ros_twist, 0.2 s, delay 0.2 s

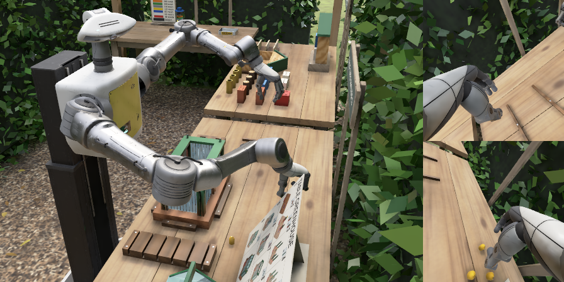R 717 -37 104, -1 0 -100, 74 68 -1, 24, tips 15 23 122, 17 79 124, 7 47 81, -11 44 71. L 561 440 240, 1 -1 -100, -100 9 -1, 42, tips 14 -22 134, 25 -80 135, 6 -80 135, -11 -80 132. Base. Camera 761 -1188 926, -23 84 -48, 96 26 -1

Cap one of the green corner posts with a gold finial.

right_twist: {linear: {x: 0.014, y: 0.000, z: -0.033}, angular: {x: 0.00, y: 0.01, z: -0.07}}
right_gripper: {position: 0.024}
right_thumb: {thumb_x: 0.000, thumb_y: 0.000, thumb_z: 0.000}
right_index: {index_x: 0.000, index_y: 0.000, index_z: 0.000}
right_middle: {middle_x: 0.000, middle_y: 0.000, middle_z: 0.000}
right_ring: {ring_x: 0.000, ring_y: 0.000, ring_z: 0.000}
left_twist: {linear: {x: 0.000, y: 0.000, z: 0.000}, angular: {x: 0.00, y: 0.00, z: 0.00}}
left_gripper: {position: 0.042}
left_thumb: {thumb_x: 0.000, thumb_y: 0.000, thumb_z: 0.000}
left_index: {index_x: 0.000, index_y: 0.000, index_z: 0.000}
left_middle: {middle_x: 0.000, middle_y: 0.000, middle_z: 0.000}
left_ring: {ring_x: 0.000, ring_y: 0.000, ring_z: 0.000}
cmd_vel: {linear: {x: 0.000, y: 0.000}, angular: {z: 0.00}}
